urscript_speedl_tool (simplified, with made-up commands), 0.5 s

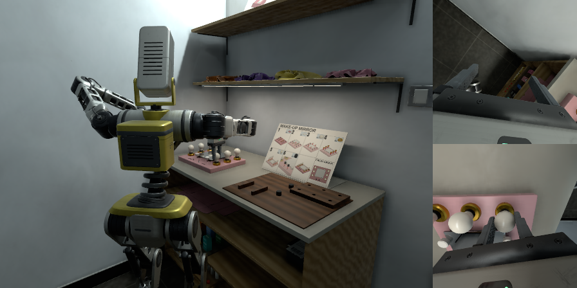R -3 412 1454, 0 100 -1, -63 -1 -77, 40. L -467 324 1377, -30 94 16, 48 0 88, 110. Base. Camera 493, 0 22 97, 100 1 0

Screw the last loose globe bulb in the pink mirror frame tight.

right: speedl(in_tool([0.000, 0.000, 0.000, 0.00, 0.00, 0.00]), a=5)
right: rq_move(130)
left: speedl(in_tool([0.000, 0.000, 0.000, 0.00, 0.00, 0.00]), a=5)
left: rq_move(0)
set_base([0.000, 0.000, 0.000])
